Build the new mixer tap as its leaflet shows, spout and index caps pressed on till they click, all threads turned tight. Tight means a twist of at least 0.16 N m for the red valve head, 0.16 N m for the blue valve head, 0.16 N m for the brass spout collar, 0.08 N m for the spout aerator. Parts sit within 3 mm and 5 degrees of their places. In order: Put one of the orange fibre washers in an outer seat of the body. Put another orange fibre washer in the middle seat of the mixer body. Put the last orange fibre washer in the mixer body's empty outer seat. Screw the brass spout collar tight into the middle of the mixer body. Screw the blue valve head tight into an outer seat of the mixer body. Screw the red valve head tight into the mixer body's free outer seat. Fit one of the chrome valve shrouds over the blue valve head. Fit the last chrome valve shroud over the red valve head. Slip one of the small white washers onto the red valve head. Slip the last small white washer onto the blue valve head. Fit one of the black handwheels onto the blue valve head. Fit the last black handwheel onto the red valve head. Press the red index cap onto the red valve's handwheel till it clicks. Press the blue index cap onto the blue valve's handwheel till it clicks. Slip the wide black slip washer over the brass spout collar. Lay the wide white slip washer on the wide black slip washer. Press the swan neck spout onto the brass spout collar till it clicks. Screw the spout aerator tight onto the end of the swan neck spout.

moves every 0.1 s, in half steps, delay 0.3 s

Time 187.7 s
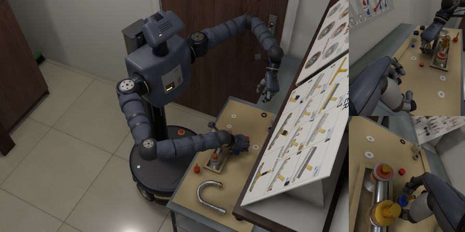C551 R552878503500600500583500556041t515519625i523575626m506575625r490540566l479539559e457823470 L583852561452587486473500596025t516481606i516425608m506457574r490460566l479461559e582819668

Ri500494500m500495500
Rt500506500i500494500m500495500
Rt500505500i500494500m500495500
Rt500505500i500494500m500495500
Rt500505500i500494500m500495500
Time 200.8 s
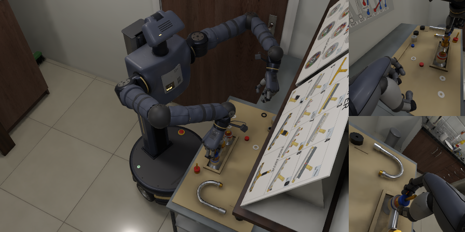C551 R525862488500600500436500423028t517523625i524567626m507567626r490542556l478542551e471787484 L583852561452587486473500596025t516481606i516425608m506457574r490460566l479461559e582819668

Ri499501500l500499503
Rl500500503
R500500500500498500500r500500502l500500502
R500500500500468500500r500500502
R499500499500426500500r500500502
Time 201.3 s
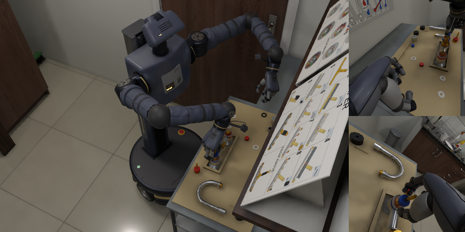C551 R525862488500600500436500423037t515521625i524572626m507573626r490540563l478540556e471787484 L583852561452587486473500596025t516481606i516425608m506457574r490460566l479461559e582819668

R499498499500402500500r500500502l501500501e443480479
R500498500500394500500
R500500500500392500500e416494468
R500500500501394499500l500499501
R500500500501394499500e400514468
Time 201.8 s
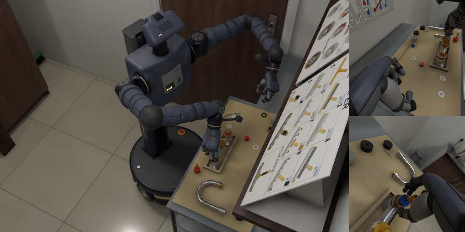C551 R525862488500600500498500400037t515521625i523572626m507573626r490540566l479540559e459784480 L583851561452587486473500596025t516481606i516425608m506457574r490460566l479461559e582819668

R499500501500394500500
R499498501499400499500
R500500500501412499500e431514490
R501500499503420500500
R503498500501428499500e466508496
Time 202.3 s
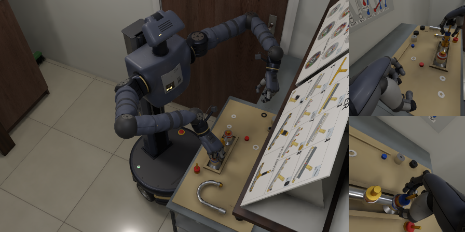C551 R525862489499600499587500450037t515521625i523572626m507573626r490540566l479539560e434788472 L583852561452587486473500596025t516481606i516425608m506457574r490460566l479461559e582819668

R501498499500432497500
R501498499500434497500e481544486
R501500499500432500500e489578477
R500502497499428501500e500594476
R499502499500424500500e519592482
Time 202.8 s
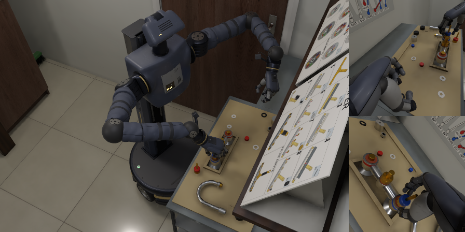C551 R526862489500600500600500508037t515521625i523572626m507573626r490540566l479539560e426793470 L583852561452587486473500596025t516481606i516425608m506457574r490460566l479461559e582819668

R497502500500414500500e539576489
R499500501500402500500t500504500i500497500m500497500
R501498501500394500500t500506500i500494500m500494500
R501500501499392499500t500506500
R500500500499390499500t500506500i500494500m500494500e603506516
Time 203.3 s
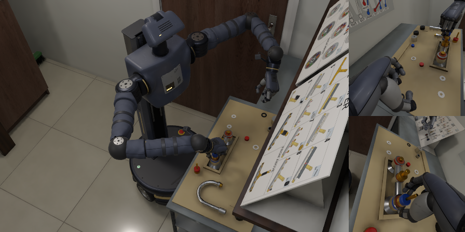C551 R525862489500600500559500581034t515523625i523571626m507571626r490540566l479539560e433814466 L583852561452587486473500596025t516481606i516425608m506457574r490460566l479461559e582820668

R500500500499394501500t500501500i500494500m500494500
R500500503499428501500i500494500m500499500
R500502500497470500500t499504499i500499500m500498499
R499500499t499513497i500498499m500497498r500500499l500500499
R499500499499502501500t500517496i499496498m499494498r500500497l501500497
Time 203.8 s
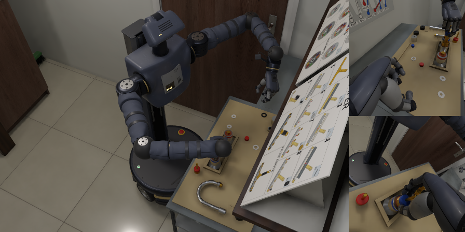C551 R525862489500600501480499598024t516525625i524563626m507565626r490540566l479539560e456817470 L583852561452587486473500596025t516481606i516425608m506457574r490460566l479461559e582819668

R500500500499536501500i499494498e468496491
R501500501499580501500m500493497r500500497
R500500500500604500500t500515496i499494498r500500497l501501497e404492479
R500500500500608497500
R501500499499606499500t501516495i499493498m500492497r500500497
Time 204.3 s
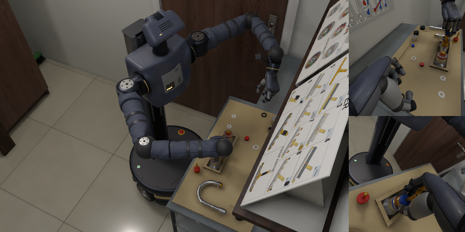C551 R525862489499600500508501600022t516527625i524564625m506565626r490540563l479539557e449817468 L583852561452587486473500596025t516481606i516425608m506457574r490460566l479461559e582818668

R501500499501604499500t502517495m499491497r500500497l500500498e419474498
R501500499501594499500t502518495i499492498m499490497l500500498e438456504
R501500499501584499500r500501497l500500498
R501500499501580499500l500501498
R501500499500576500500i498491497e489460506
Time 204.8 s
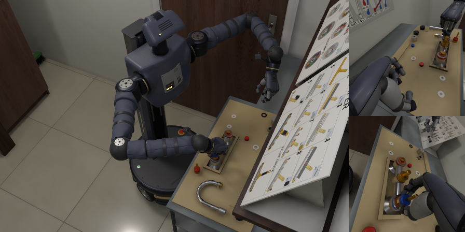C551 R525862489500600499586500550021t515528624i524564625m506566625r490540559l479540553e427810466 L583852561452587486473500596025t516481606i516425608m506457574r490460566l479461559e582819668

R500500497500574500500r499501499e506456508
R500500497501576501500
R500500497501582501500
R500502497500586500500r500501499l500501499e549476505
R498502496500592500500
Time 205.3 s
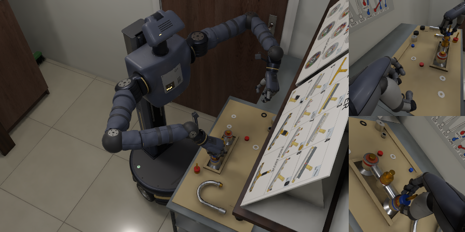C551 R525862489500600500598500482021t515528625i524564625m506565626r490542557l479541551e426800468 L583852561452587486473500596025t516481606i516425608m506457574r490460566l479461559e582819668

R498500496500600500500
R498500496500606500500e599478521
R497502497500608500500
R497500497500610503500e600490529
R496500496500610503500e591488535
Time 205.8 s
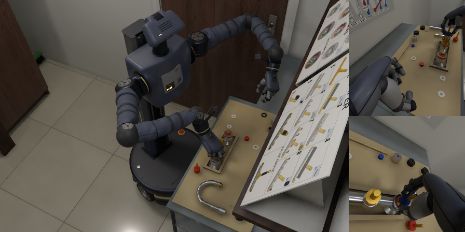C551 R526862489501600500539500408021t516528625i524564625m506565626r490542556l478542550e445795471 L583852561452587486473500596025t516481606i516425608m506457574r490460566l479461559e582819668

R494502498499608501500e581466547
R494500500500608500500e571456555
R494500500500584500500t500510498i499496499m500496499e549470541
R496500499501540501500t500499500i500499500m500499500
Rt500498500i500502500m500501500
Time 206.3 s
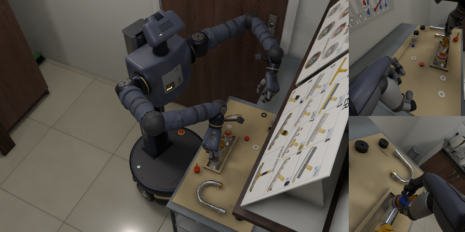C551 R526862488500600499451500413021t516527625i524563625m506564626r490542556l478542550e468788482 L583852561452587486473500596025t516481606i516425608m506457574r490460566l479461559e582819668

Rt500498500i500503500m500503500
Rt500498500i500505500m500505500
Rt499495499i500507500m500508500r500499502l500499501
Rt498496499r500497503l500498505
Rt498498499r500498506l500499504
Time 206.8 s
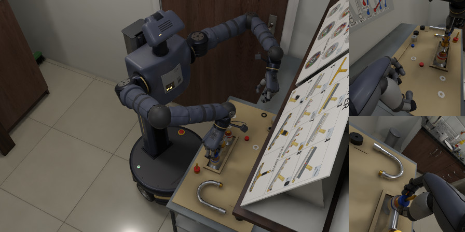C551 R525862488500600500436500423028t517523625i524566625m506567626r490542556l478542550e471787484 L583852561452587486473500596025t516481606i516425608m506457574r490460566l479461559e582819668

Rm500501500l501498504
Rt499501500i500501500r500500503l501499504
Rt500501500r500500502l501499504
R500500500500482500500r500500502l500500503
R500500500500442500500r500500502
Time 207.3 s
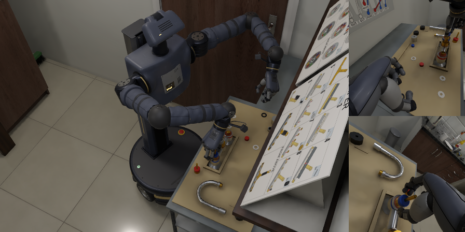C551 R525862488500600500436500423037t515520624i524572625m506573626r490540562l479539557e471787484 L583852561452587486473500596025t516481606i516425608m506457574r490460566l479461559e582819668

R499500499499410499500r500500502l500500501e449480482
R499500499500396497500r500500502
R500498500500394500500e420492470
R501498501500394500500e412498470
R501500501500392500500
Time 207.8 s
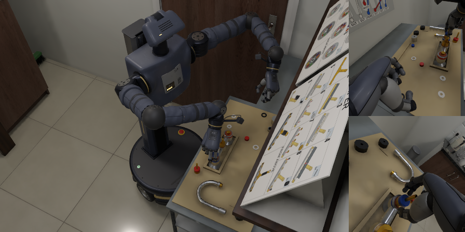C551 R525862488500600500500500400037t515521624i524572625m506573626r490540565l479539559e461784480 L583852561452587486473500596025t516481606i516425608m506457574r490460566l479461559e582819668

R499500501500392500500e399520469
R497500500500398500500
R500500500501408499500e423520485
R501502499501418499500e443508495
R501500499500424500500
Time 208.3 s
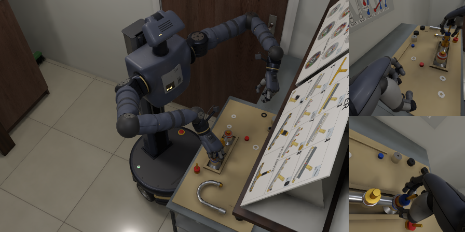C551 R525862489499600499583500444037t515521624i524572625m506573626r490540566l479539559e436787472 L583851561452587486473500596025t516481606i516425608m506457574r490460566l479461559e582819668

R500498500500430500500
R501498499501436499500
R501500499501434499500e486564480
R500500500500430500500e496590475
R499502499500426500500e506594478
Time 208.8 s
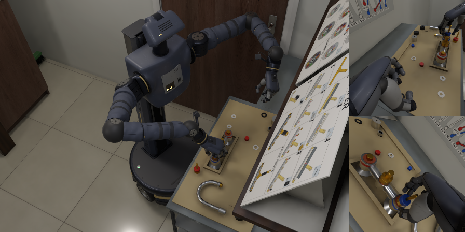C551 R525862489500600500600500502037t515521624i524572625m506573626r490540566l479539559e426791470 L583852561452587486473500596025t516481606i516425608m506457574r490460566l479461559e582819668

R499502499500418500500e529586485
R499502499499406501500
R501500501499396499500t500505500i500495500m500494499
R501498501499392499500
R499500501500390500500m500494500e600512514
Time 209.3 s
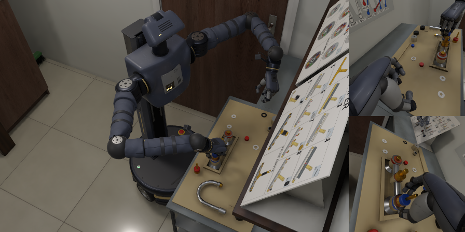C551 R525863488499600500572501569037t515521624i524572625m506573626r490540566l479539559e431813466 L583852561452587486473500596025t516481606i516425608m506457574r490460566l479461559e582819668

R499500501500390500500t500504500i500495500m500495500
R500500500499412501500m500496500
R500500500497454500500t500499500i500495500m500495500
R500500500497486500500i500495500m501500500
Rt499501500i499500500m500499500
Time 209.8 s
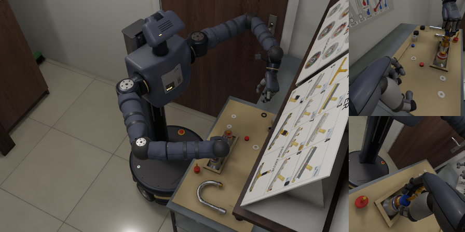C551 R525862489500600501485499599025t516525625i524565625m506565625r490540566l479539559e455818470 L583852561452587486473500596025t516481606i516425608m506457574r490460566l479461559e582819668

R499500499499522501500t500509498i499499499m500497498e478492494
R500500497499564501500t501516496i499496498m499494497r500500497l501500497
R501500499500596500500t501514497e414494480
R499500499499606499500t501513497i499494499m500493498r500500497 Le499508501
R499498499500608500500t501514496i499493498m500492497r500500497l501500497
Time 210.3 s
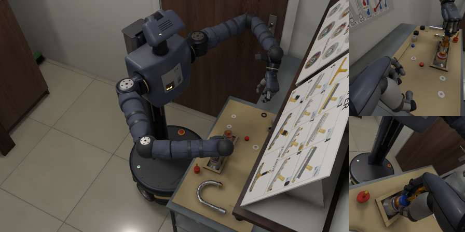C551 R525862489499600500500500600023t515526624i524564625m506564625r490540565l479539559e451817468 L583852561452587486473500596025t516481606i516425608m506457574r490460566l479461559e582818668

R500500500501606499500t502515496i499492498m500490497r500500497
R500500500500600497500t502516496m499490496e432470501
R499500499500588497500r500500497l500500498
R499500499500580500500l500500498e465458506
R500500497500578500500
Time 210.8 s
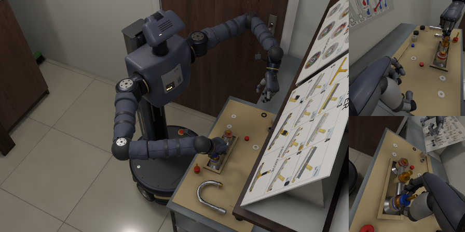C551 R525863489500600500587500549021t515528624i524563625m506565625r490539560l480539554e429811466 L583852561452587486473500596025t516481606i516425608m506457574r490460566l479461559e582819668

R499500499500576500500i498492497r500501498l500501499e498454509
R499500499500574500500t502513497i498493498m500492497l500501499
R499500499500578500500t502511497
R499500499499584501500t502513497r499501499l500501499e541476505
R499500499499588501500t501511497
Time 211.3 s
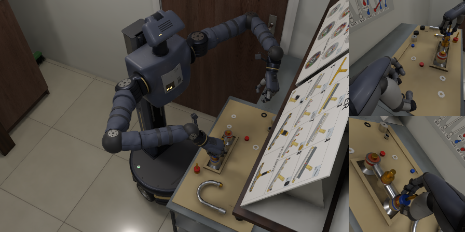C551 R526863489500600500599500487021t516528624i524564625m506565625r491540557l479540552e425801468 L583852561452587486473500596025t516481606i516425608m506457574r490460566l479461559e582819668

R499500499499596501500t500513497r499502499l500501499e577476509
R499500499500606500500t500511497
R497500497500608500500t500510497i499493498m500493497e602480523
R497500497500608500500t500512497r500501500
R496500499499608501500t499511497m500494498e594494532
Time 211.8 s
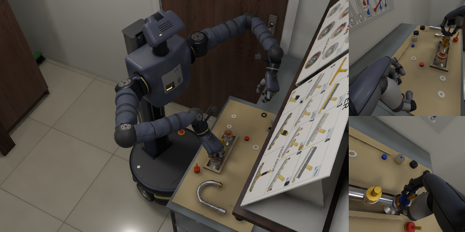C551 R526862489500600500554500416022t517527624i524564625m506564625r490542556l478541551e443795470 L583852561452587486473500596025t516481606i516425608m506457574r490460566l479461559e582819668

R496500499500608503500e586474544
R496500499501608501500e577456555
R497500500500598500500t500509498i499496499m500496499e563462550
R497500500499558501500t500503500i500499500m500499500
R497500500500518500500t501499500i500501500m500501500
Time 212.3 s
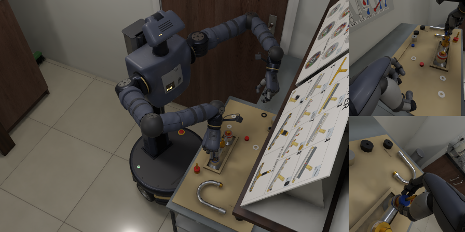C551 R525863488500600501458501409022t516526624i524563625m506563625r490543556l478541551e467789481 L583852561452587486473500596025t516481606i516425608m506457574r490460566l479461559e582819668

Rt501498500i500503500m500502500
R497500500t501497500i500504500m500504500
Rt500497500i500506500m500506500
Rt499496500i500506500m500506500r500499504l501498502
Rt498498500l500498505
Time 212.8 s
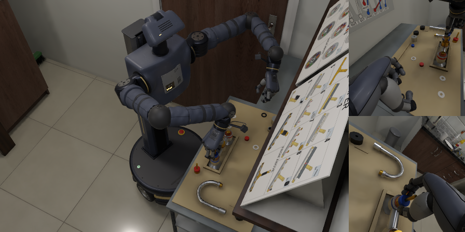C551 R525863488500600500436500423028t517523625i524566625m506566625r490543556l478541551e471787484 L583852561452587486473500596025t516481606i516425608m506457574r490460566l479461559e582819668

Rt498500500r500498507l500499504
Rm500501500l500499503
R500500500500492500500r500499505l500501503
R500500500500454500500r500500502
R500498500500416500500r500500502l500501503e455480484
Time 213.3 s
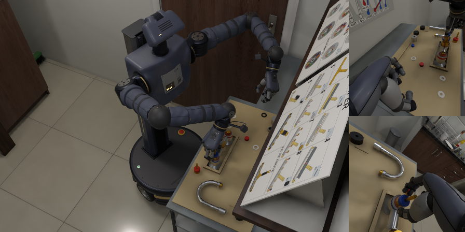C551 R525863488500600500436500423036t515521625i524572625m506572625r490540563l478539555e471787484 L583852561452587486473500596025t516481606i516425608m506457574r490460566l479461559e582819668

R499498499500398500500
R499500499499394499500r500500501e423486472
R500500500500394500500l501499501
R501500501500392500500e406508468
R500500503500392500500
